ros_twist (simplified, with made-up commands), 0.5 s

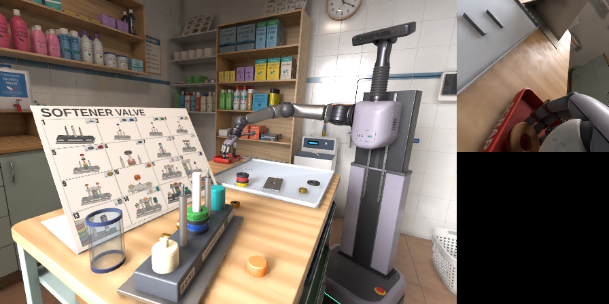R 587 -432 22, 0 0 -100, 97 25 0, 38, tips 13 13 105, 18 63 105, 3 63 105, -11 57 102. Base. Camera 1253 465 271, -58 -79 -19, -81 58 3

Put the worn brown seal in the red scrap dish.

twist: {linear: {x: -0.001, y: 0.000, z: -0.002}, angular: {x: 0.00, y: 0.00, z: 0.00}}
gripper: {position: 0.048}
thumb: {thumb_x: 0.002, thumb_y: -0.025, thumb_z: 0.002}
index: {index_x: 0.000, index_y: 0.021, index_z: 0.002}
middle: {middle_x: 0.000, middle_y: 0.018, middle_z: 0.002}
ring: {ring_x: 0.000, ring_y: 0.011, ring_z: 0.000}
cmd_vel: {linear: {x: 0.000, y: 0.000}, angular: {z: 0.000}}
